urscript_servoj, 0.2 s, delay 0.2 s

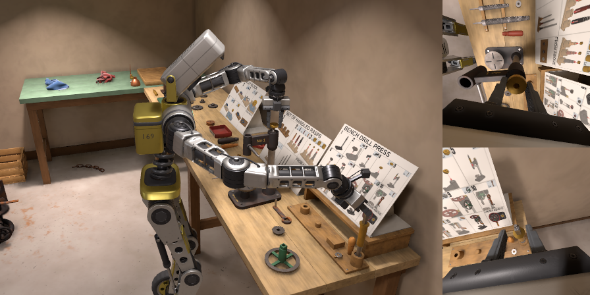R joints 83 60 -81 51 -75 50 -29, 639 -507 256, 69 15 -71, 21 -98 1, 40. L joints 109 9 -88 74 -73 99 150, 461 -5 357, 0 -1 -100, 99 -11 0, 39. Torso joints 464. Base. Camera 14 -1520 1005, 13 89 -44, 99 -14 1
servoj([1.4540, 1.0524, -1.4055, 0.8921, -1.3076, 0.8643, -0.5102]) # right
rq_move(163) # right
servoj([1.8997, 0.1551, -1.5444, 1.2896, -1.2729, 1.7282, 2.6258]) # left
rq_move(165) # left
set_torso([0.464])
set_base([0.000, 0.000, 0.0000])

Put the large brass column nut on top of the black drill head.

servoj([1.8902, 0.1586, -1.5495, 1.3036, -1.2793, 1.7179, 2.6314]) # left
rq_move(189) # left
set_base([0.000, 0.000, 0.0001])
